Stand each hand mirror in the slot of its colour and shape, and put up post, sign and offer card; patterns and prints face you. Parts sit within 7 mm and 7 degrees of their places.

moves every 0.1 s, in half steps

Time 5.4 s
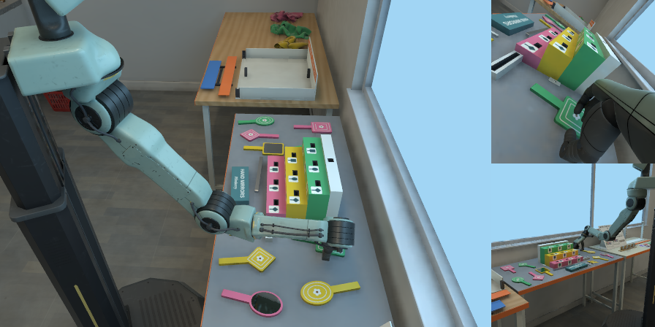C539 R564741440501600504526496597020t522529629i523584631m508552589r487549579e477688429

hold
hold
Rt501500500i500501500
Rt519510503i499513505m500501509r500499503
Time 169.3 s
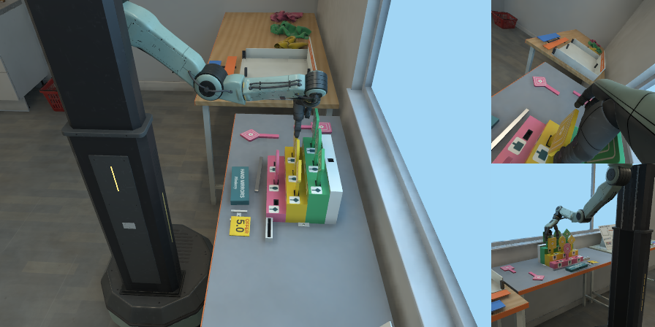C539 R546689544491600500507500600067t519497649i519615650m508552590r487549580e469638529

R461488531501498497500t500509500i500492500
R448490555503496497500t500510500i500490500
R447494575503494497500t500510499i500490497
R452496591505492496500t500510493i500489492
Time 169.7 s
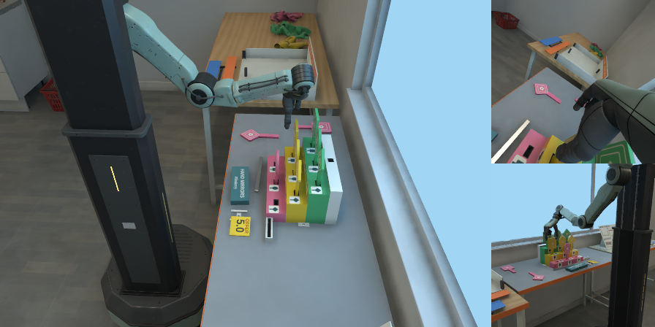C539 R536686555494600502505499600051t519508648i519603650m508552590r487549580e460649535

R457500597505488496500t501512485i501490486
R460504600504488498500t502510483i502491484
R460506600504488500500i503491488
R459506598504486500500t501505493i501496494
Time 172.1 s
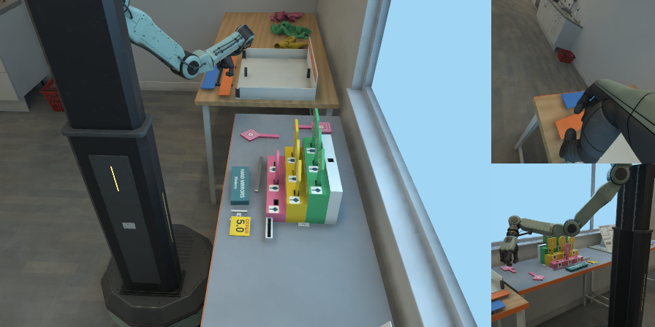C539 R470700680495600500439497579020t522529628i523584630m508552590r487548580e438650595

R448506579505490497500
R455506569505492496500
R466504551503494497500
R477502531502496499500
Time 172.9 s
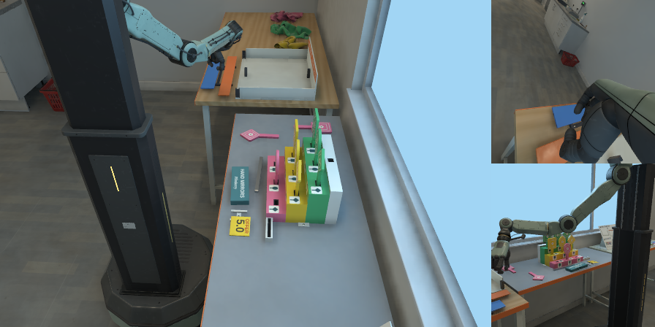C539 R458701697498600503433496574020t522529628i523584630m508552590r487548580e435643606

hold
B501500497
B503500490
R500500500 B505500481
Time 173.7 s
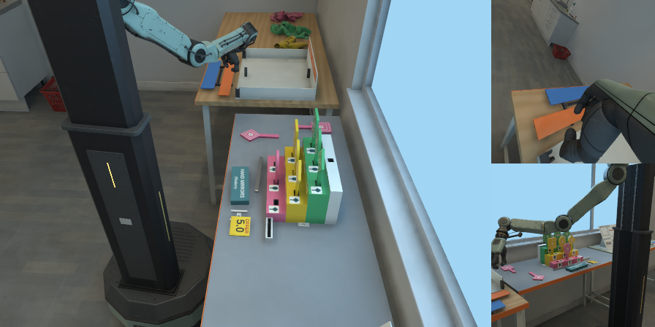C539 R481701692498600503443496582020t522529628i523584630m508552590r487548580e444643605

B516499447
B517499444
B518499440
R502500499 B519499436
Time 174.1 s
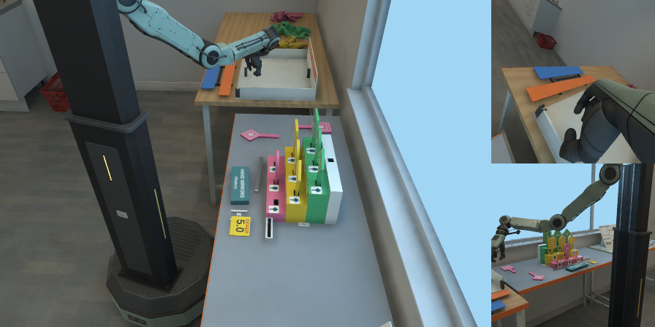C539 R511701681498600503459496591020t522529628i523584630m508552590r487548580e458643602

B519499435
B519499435
B519499436
B519499437
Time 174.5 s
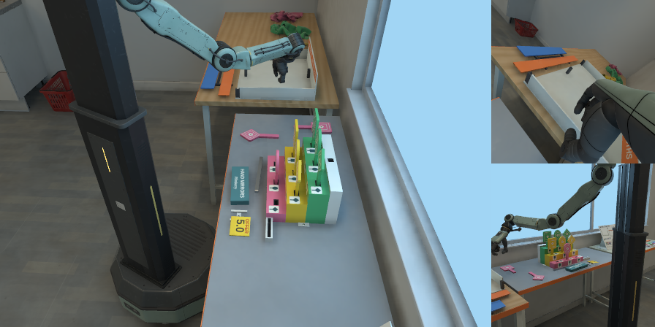C539 R541701662499600504478496598020t522529628i523584630m508552590r487548580e474643596

B518499439
B517499443
B515499448
B514499454
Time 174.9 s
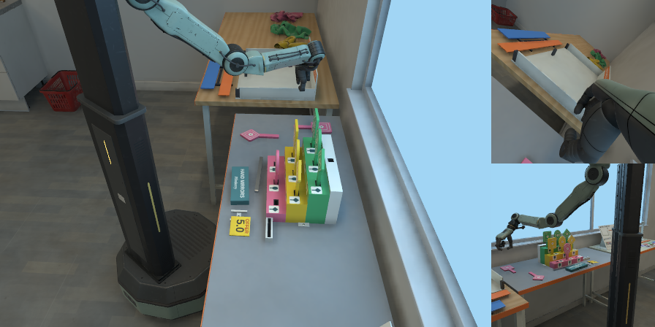C539 R563701642500600504495496600020t522529628i523584630m508552590r487548580e486643587

R498500501 B512499461
B510499467
B508499474
R498498501 B505500482
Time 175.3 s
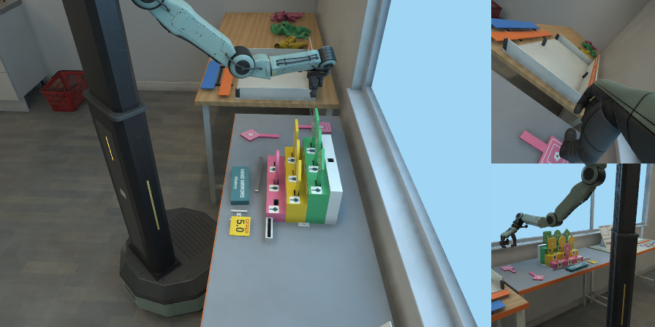C539 R574702629500600504505496600020t522529628i523584630m508552590r487548580e493643581

R497498503 B503500491
hold
hold
hold
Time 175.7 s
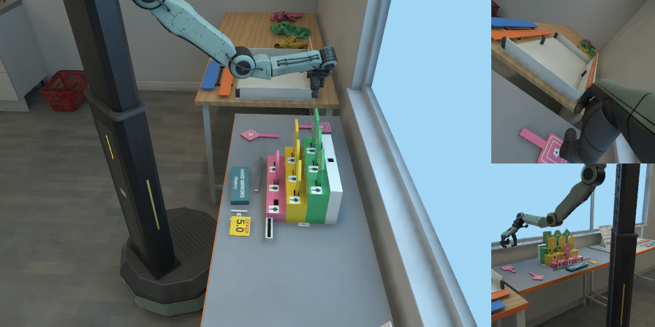C539 R575701628500600504506496600020t522529628i523584630m508552590r487548580e494643581

hold
hold
R500506500
R500516500e500516500
R500528500e500534500
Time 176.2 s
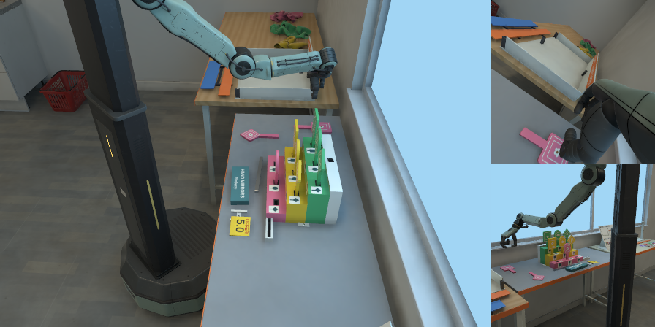C539 R575703628500600504506496600020t522529628i523584630m508552590r487548580e494644581

R500540500e500544500
R500548500e500542500
R500550500e500540500
R500544500e500540500
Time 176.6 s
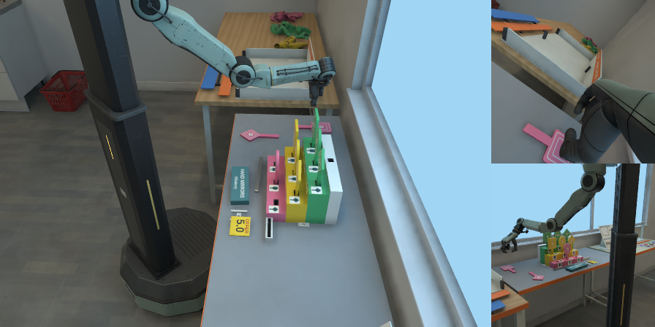C539 R575713628500600504506496600020t522529628i523584630m508552590r487548580e494654581

R500542500e500540500
R500538500e500540500
R500538500e500540500
R500540500e500540500
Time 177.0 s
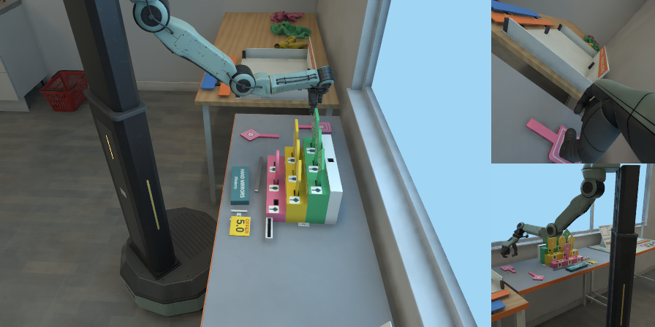C539 R575722628500600504506496600020t522529628i523584630m508552590r487548580e494663581

R500540500e500540500
R500538500e500540500
R500536500e500540500
R500540500e500540500
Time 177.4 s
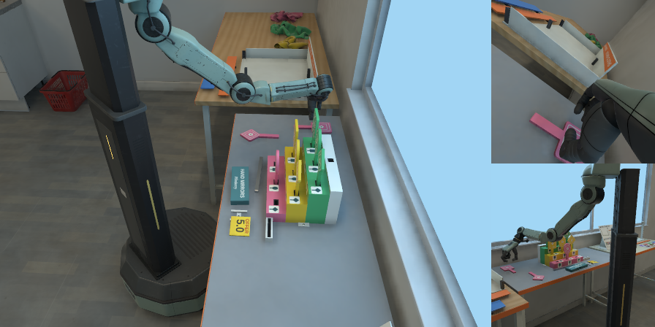C539 R575731628500600504506496600020t522529628i523584630m508552590r487548580e494671581

R500542500e500540500
R500538500e500540500
R500532500e500540500
R498524501e500538500
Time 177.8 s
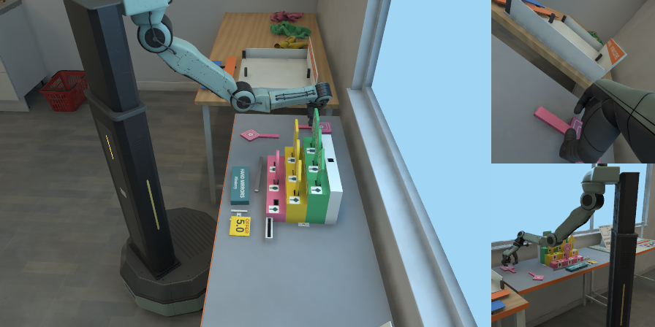C539 R575740628500600504506496600020t522529628i523584630m508552590r487548580e494680581

R498512501e500522500
hold
hold
hold
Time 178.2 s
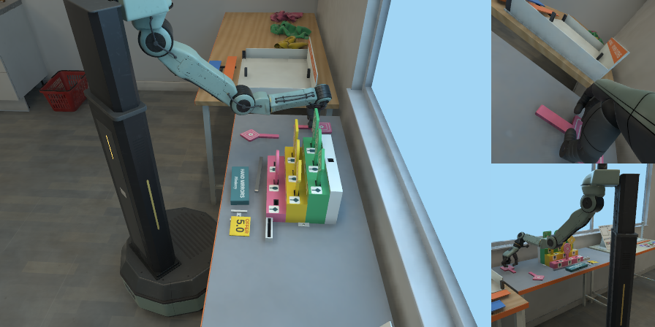C539 R575741628500600504506496600020t522529628i523584630m508552590r487548580e494683581

hold
R500516500
R497532499500498500500
R497534499
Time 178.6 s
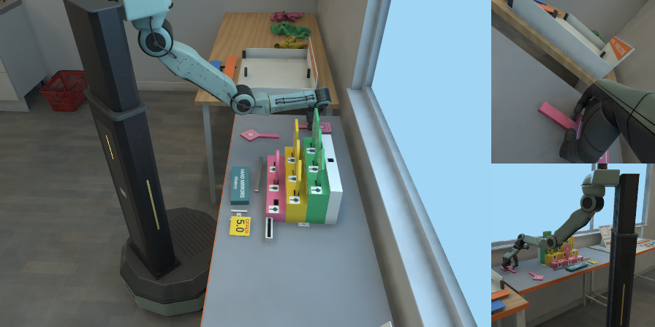C539 R574746628500600504505496600020t522529628i523584630m508552590r487548580e494683581

R500528500
R500522500
R500516500
R500508500
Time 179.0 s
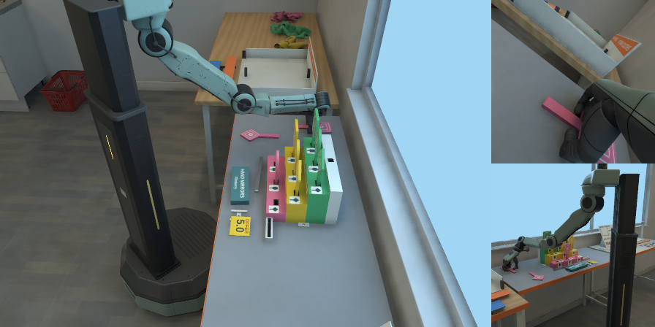C539 R575750628500600504505496600020t523529628i523584630m508552590r487548580e495682581

hold
Rt500501501i500499500
Rt500504501i501495501
hold
Ri500495500
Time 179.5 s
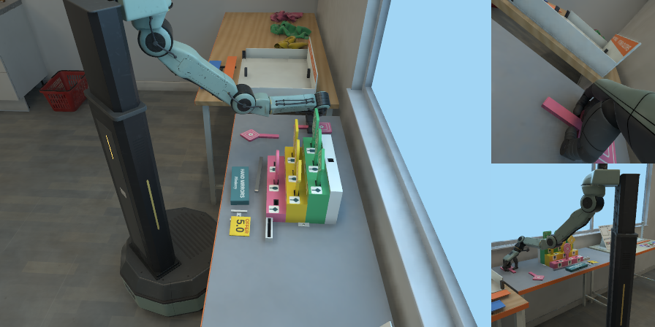C539 R575749628500600504505496600015t523532629i524579631m508552590r487548580e494682581

Rt499503500i500495500
Ri500495500
Rt500502500i501495500
Rt500503500i501495500
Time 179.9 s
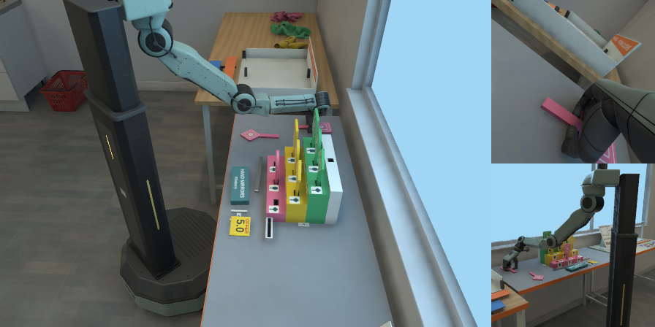C539 R575750628500600504505496600009t522535628i524574630m508552589r487548580e494682581

Ri500495500
Rt500501499i500499499r500500499
Rt501505498i501495497m500500497r500500497
Rt501509496i501492495m500499496r500500496
R500502500t501509497i502491496
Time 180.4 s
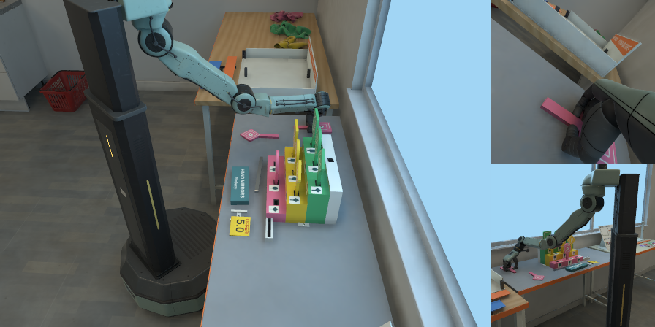C539 R575750628500600504505496600007t522536628i524573630m508552587r487548578e495682581

R500496500t501510497i502489496m500500496r500500496
R500490500m500500496
R500482500m500500496r500500497
R498474501t501510496m500500496r500501497
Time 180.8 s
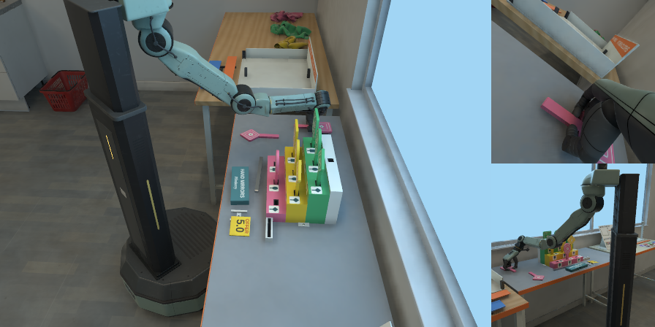C539 R575748628500600504505496600006t522536629i524572631m508552582r487548574e494683581

R498466501
R500466500m500500496r500501497
R500478500
Rm500501497r500501497
